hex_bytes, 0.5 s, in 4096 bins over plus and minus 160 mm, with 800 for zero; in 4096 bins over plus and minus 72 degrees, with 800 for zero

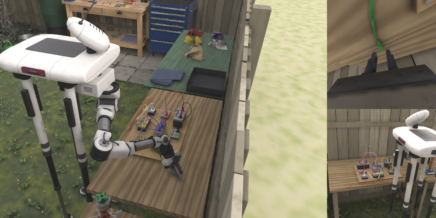R 130 1144 1007, 47 81 -34, 59 0 81, 26. Base. Camera 1984, 2 57 82, 100 -4 0

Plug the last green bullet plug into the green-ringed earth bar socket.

87680489B806808811C1C800800800
